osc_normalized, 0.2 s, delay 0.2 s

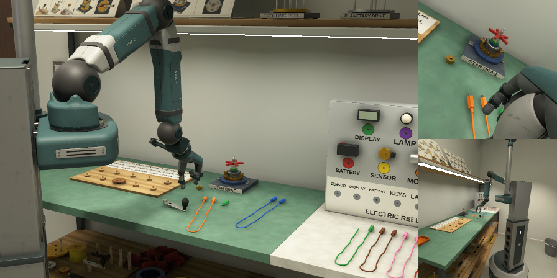R 415 311 909, -4 14 -99, 88 47 3, 25, tips 15 19 125, 16 74 125, 6 43 74. Base. Camera 18 -1325 1462, 26 94 -23, 96 -27 0

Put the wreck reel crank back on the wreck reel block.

[-0.021, -0.018, -0.023, 0.000, 0.000, 0.000, 0.49, 0.000, 0.000, 0.000, 0.000, 0.000, 0.000, 0.000, 0.000, 0.000, 0.000, 0.000, 0.000]
